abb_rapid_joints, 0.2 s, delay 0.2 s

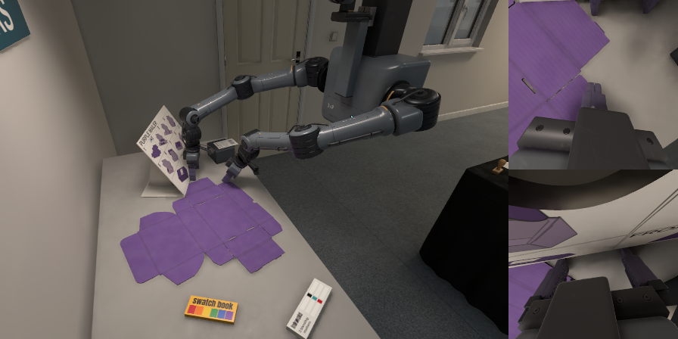R joints 72 39 -90 52 -70 -6 128, 590 -394 13, 4 -2 -100, -42 -91 0, 94. L joints 71 -18 -109 60 -41 -29 119, 478 -261 20, 42 -36 -83, -65 -76 -1, 0. Torso joints 410. Base. Camera 825 726 760, -38 -75 -55, -90 44 2
T_ROB_R: MoveAbsJ [72.2,38.7,-90.0,52.5,-70.5,-5.8,127.9], vmax, fine, tool0;
T_ROB_R: g_MoveTo 93.6;
T_ROB_L: MoveAbsJ [71.3,-18.5,-109.2,60.1,-41.0,-28.6,119.3], vmax, fine, tool0;
T_ROB_L: g_MoveTo 0.0;
Set_torso [409.6];
Set_base [0.0,0.0,0.0];

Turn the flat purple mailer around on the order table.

T_ROB_R: MoveAbsJ [72.3,38.5,-89.9,51.1,-69.9,-6.3,128.6], vmax, fine, tool0;
T_ROB_R: g_MoveTo 93.5;
T_ROB_L: MoveAbsJ [70.3,-19.0,-110.1,58.4,-40.3,-27.8,118.5], vmax, fine, tool0;
T_ROB_L: g_MoveTo 5.0;
Set_torso [408.2];
Set_base [0.2,-0.1,0.0];
